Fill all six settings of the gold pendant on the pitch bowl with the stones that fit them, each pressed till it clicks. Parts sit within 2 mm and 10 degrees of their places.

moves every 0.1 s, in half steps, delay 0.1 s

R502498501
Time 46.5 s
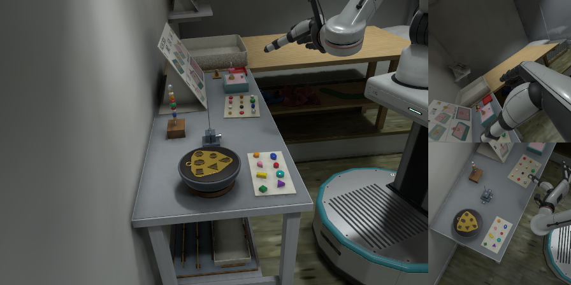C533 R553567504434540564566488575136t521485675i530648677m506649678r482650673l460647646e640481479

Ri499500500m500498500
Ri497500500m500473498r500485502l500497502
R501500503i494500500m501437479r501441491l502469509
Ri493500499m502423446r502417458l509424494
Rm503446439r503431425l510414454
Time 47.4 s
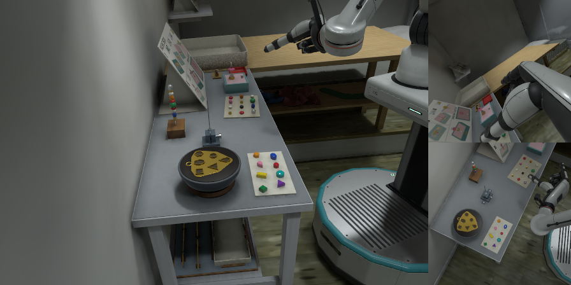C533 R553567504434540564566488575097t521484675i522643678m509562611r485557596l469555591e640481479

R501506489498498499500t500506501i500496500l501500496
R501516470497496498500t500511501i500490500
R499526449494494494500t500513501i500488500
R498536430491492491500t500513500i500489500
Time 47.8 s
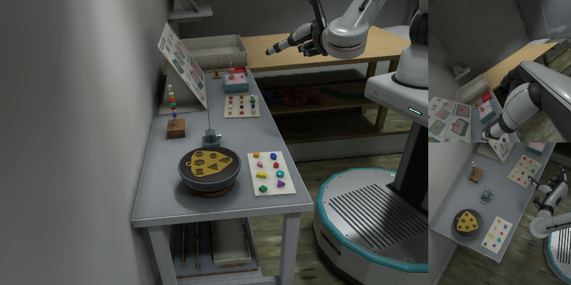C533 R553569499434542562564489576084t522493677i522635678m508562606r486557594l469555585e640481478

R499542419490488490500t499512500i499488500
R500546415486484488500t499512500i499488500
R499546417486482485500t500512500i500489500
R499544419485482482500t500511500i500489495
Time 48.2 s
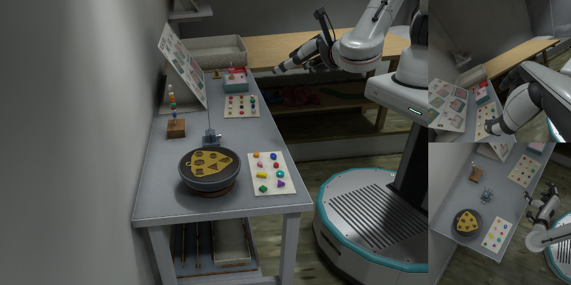C533 R552579481433552553556490582061t521509677i521620678m508561606r486557594l469555585e637485471

R499542419485482482500t500510499i500488488
R499540419485480482500t500509494i501488480
R499542419484480480500t501510487i503489484
R498542421486480481500t501508485i502490491
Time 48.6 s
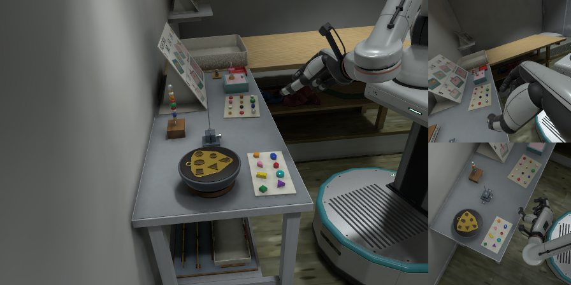C533 R552589464434563541546491588041t521521675i522604665m508561606r486557594l469555585e637487464

R497542420487478479500t500503492i501490498
R498542418487478479500t501506490i500495500
R498544418488480480500t502510493i501495500
R498544418490482481500t502511495
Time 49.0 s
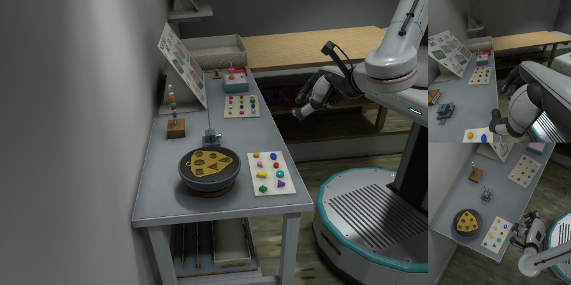C533 R552601443440577524530494595024t523532658i524593657m509561606r486557594l469555585e636491458

R498542418491484483500t501508499
R497540423492486486500i500499500
R498534435492488489500
R499524453495490493500t501502500
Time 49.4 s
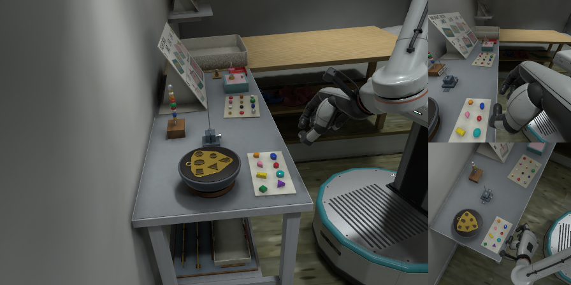C533 R551611424448584515520495598013t524541655i525591657m509561606r486557594l469555585e633498449

R500514472496494495500t500499499i500498499m500501499r500500499l501501499
Rt500501500i499500500m500501500r499500500
hold
Rt500501500r500500501
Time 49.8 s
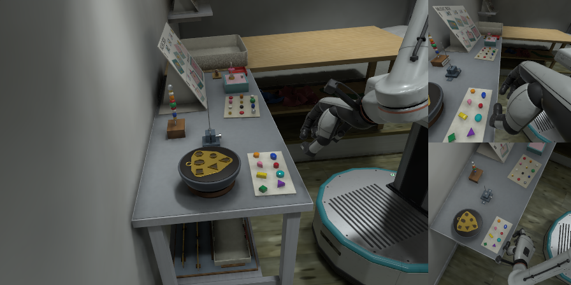C533 R551614419450586512517496598013t524542655i525591657m509562605r486557593l470556584e632502446

hold
Ri500499500
hold
R501496503
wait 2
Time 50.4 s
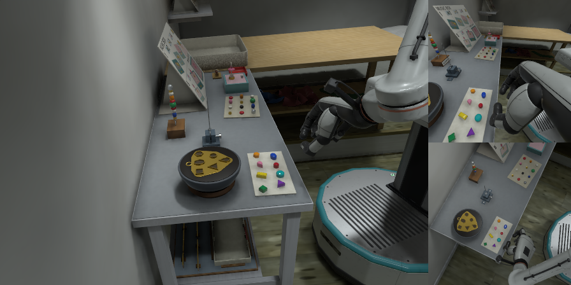C533 R551614419450586512517496598012t524543655i524591657m509562605r486557594l470556584e632501446

hold
B505500500
B518500500
R499500502 B532500500
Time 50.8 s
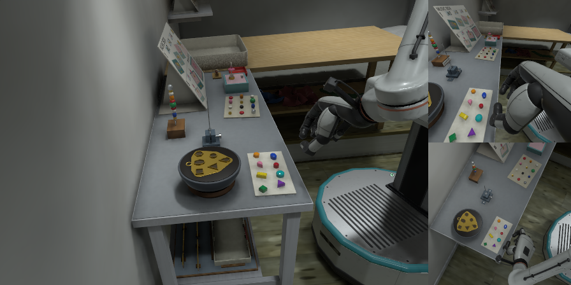C533 R550613419449586512517497598012t524543655i524591657m509562605r486557594l470556584e631501446

B539500500
B536500500
B524500500
hold
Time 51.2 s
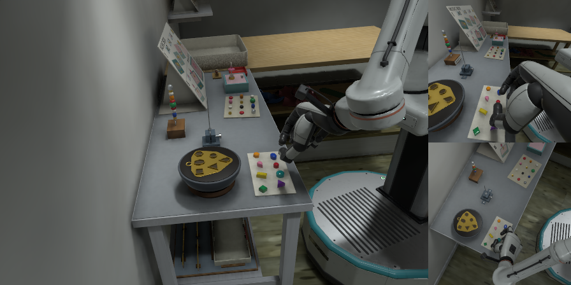C533 R535614413450586512517496598012t524543655i524591657m509562605r486557594l470556584e617501441

hold
hold
hold
hold
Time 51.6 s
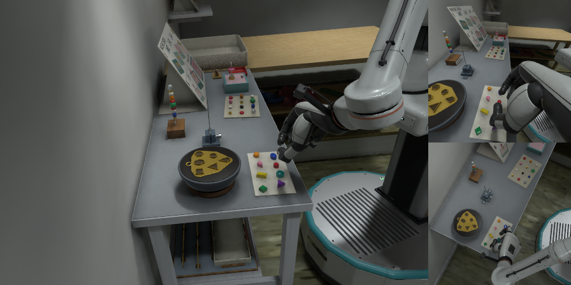C533 R535613413450586512517497598012t524543655i524591657m509562605r486557594l470556584e616501440

hold
hold
R502504492500506500500
R505510480497512501500
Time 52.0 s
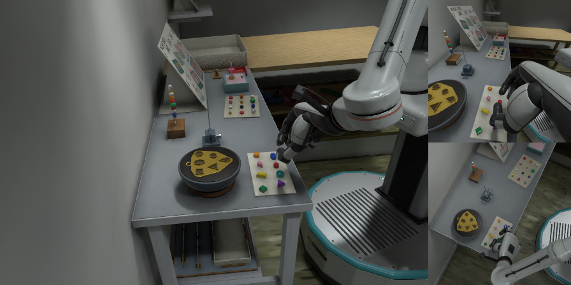C533 R535613413450586512517496598012t524543655i524591657m509562605r486557594l470556584e615501440

R507516472497520501500
R508516470497526501500
R507518467497532501500
R507520467495534502500
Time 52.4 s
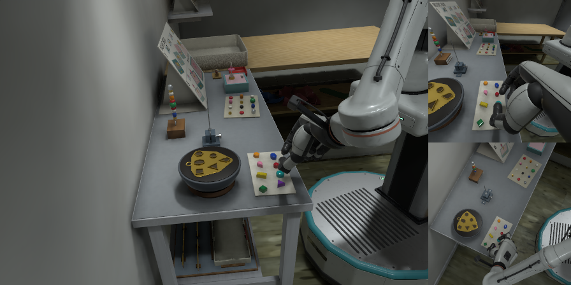C533 R536617406452586519534498594012t524543655i524591657m509562605r486557594l470556584e612509434

R506522469495534502500
R504522472496532503500
R503524474496528503500
R502524476496524503500
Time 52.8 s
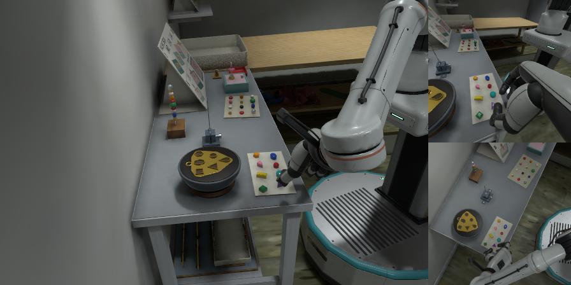C533 R538622400457585529557500582012t524543655i524591657m509562605r486557594l470556584e606523427

R502522485496518503500
R498518495497510501500
R498508499497504501500
hold
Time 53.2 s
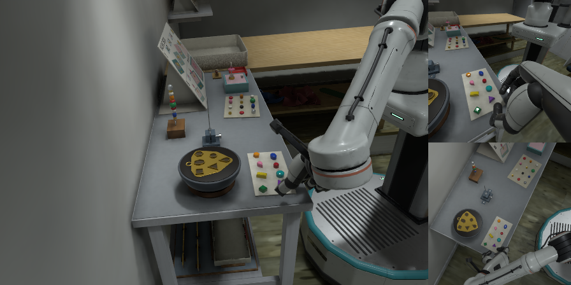C533 R538627397460585533567502575012t524543655i524591657m509562605r486557594l470556584e603534424

hold
hold
R491506516
R482514529500502500500
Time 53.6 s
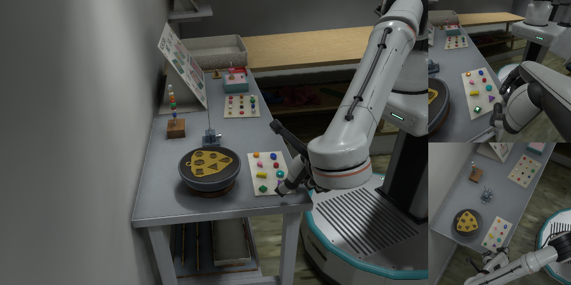C533 R538627397460586533566503575012t524543655i524591657m509562605r486557594l470556584e602534425

R480526532
R483532527498502499500
R490530517
R497522510
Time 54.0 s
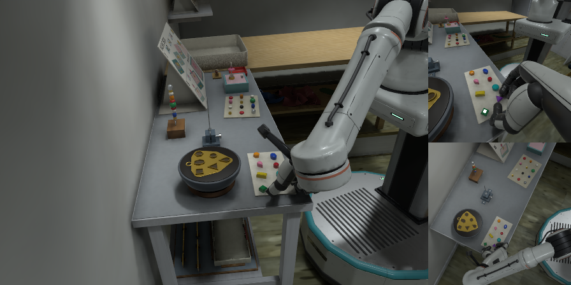C533 R534633403461586533568503574012t524543655i524591657m509562605r486557594l470556584e599535426

R503510504
hold
hold
Rt500505500i500496501
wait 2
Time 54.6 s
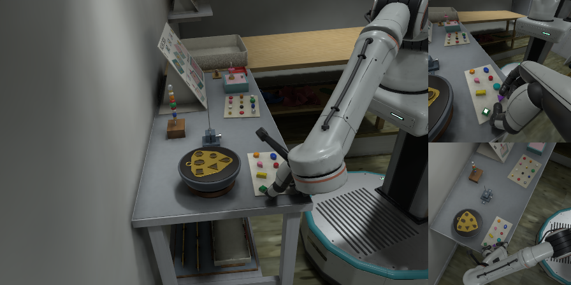C533 R534635403461586533568502574011t524544655i525589656m509562605r486557594l470556584e599536426

Rt500503500i500496501
Ri500496501
Rt500498500i500499501
Rt500499499i500499499m500500499r500500499
Rt500502498i500497498m500500496r500500496l500500497
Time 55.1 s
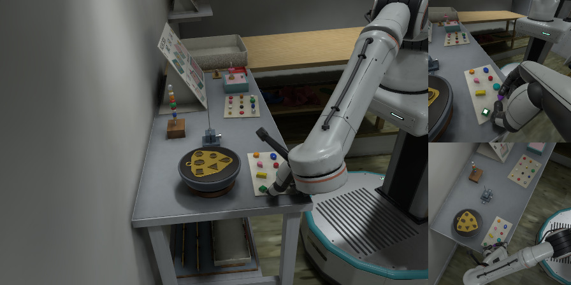C533 R534635403461586533568502574005t525548655i526585656m509562605r486557594l470556584e599536426

Rt500505498i500496498m500500495
Rm500500495r500500496l501500496
Rt500505499i500496500m500500496r500500496l501501496
Rm500500496r500500496
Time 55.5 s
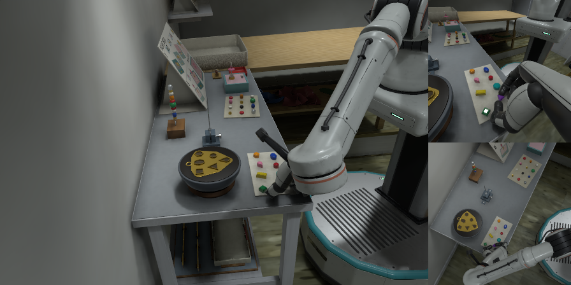C533 R534635403461586533568502574004t525548654i526584655m509562600r486557590l470556581e599536426

Rm500500496r500501496l501501497
Rt500505498m500500496r500501496l500501497
Ri501495499m500500496r499501496l500501497
R499496502m500500496r499501496l500501497
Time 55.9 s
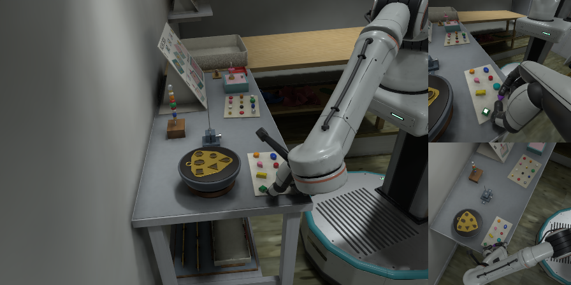C533 R534635403461586533568502574003t525548654i525584655m509562595r487557585l470558577e599536426

R499484502m500501496l500501497
R494466503499496502500
R486448504499488502500t501503499i500497499m500502498r500502498
R476440502500476500500t501502499i500499499m500500501r500503500
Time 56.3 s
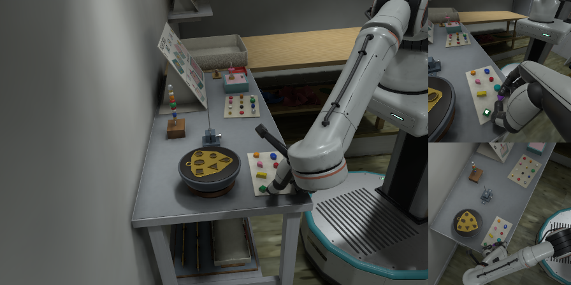C533 R533632403460586532567503574004t524548654i526584656m509563590r486558581l469559573e599534427

R465440505500462500500i500498499m500500502r500502501l501499502
R457448508502450501500t500503499m500499503
R451458509502448501500i501496498m500500501l500500501
R449466508502446501500t500504499m500500499r499500499l500501499
